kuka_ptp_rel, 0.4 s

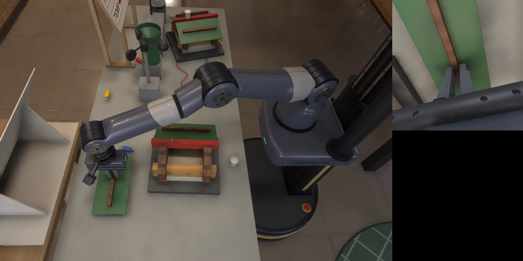R joints -18 80 21 -1 80 -72, 704 213 37, 0 -1 -100, 100 0 0, 11. Torso joints 463. Base. Camera 485 591 839, -6 -57 -82, -100 3 5

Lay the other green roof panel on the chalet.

PTP_REL {A1 -0.75, A2 -4.04, A3 -1.89, A4 0.06, A5 9.66, A6 -13.02}
GRIP(0.0)
